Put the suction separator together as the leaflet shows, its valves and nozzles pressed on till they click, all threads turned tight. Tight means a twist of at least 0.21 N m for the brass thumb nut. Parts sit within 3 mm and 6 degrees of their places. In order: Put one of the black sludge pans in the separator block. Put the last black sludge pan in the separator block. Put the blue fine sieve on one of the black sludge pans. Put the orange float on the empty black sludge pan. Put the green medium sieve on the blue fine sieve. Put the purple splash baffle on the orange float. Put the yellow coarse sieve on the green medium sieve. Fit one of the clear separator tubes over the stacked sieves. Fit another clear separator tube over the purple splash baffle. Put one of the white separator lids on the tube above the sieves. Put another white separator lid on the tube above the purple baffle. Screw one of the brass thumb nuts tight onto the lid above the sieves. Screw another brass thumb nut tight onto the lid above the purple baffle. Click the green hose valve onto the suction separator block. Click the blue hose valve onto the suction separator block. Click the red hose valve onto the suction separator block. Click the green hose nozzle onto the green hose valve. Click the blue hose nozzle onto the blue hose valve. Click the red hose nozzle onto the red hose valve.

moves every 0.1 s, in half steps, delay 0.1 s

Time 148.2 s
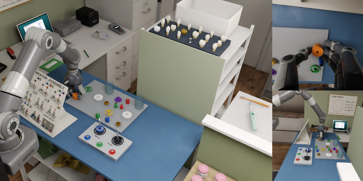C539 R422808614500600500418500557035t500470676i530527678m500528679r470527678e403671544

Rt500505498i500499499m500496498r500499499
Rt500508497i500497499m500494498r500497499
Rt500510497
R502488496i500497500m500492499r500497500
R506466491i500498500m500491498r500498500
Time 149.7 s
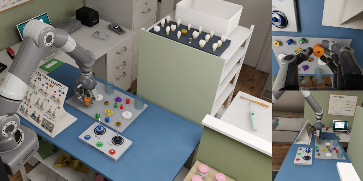C539 R448789581499600501418499557033t500474675i530521677m500530679r470521677e413651520

R561478420
R562478422e512482458
R562478422498500501500
R561478420
R561478420
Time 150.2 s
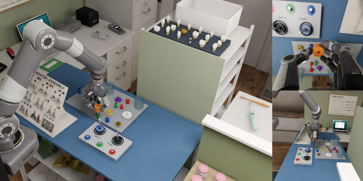C539 R466782557498600502418498557033t500474675i530521677m500530679r470521677e418645504

R561478420
R560480421
R561478420500500500500
R562480422501500502500
R561482423
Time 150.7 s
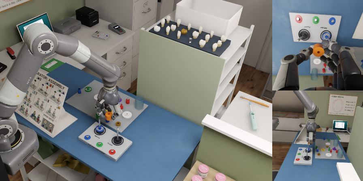C539 R481777537498600502418497557033t500474675i530521677m500530679r470521677e421643495

R551490434
R536504452
R521510473
R508510490t500507499m500487497
R502508499
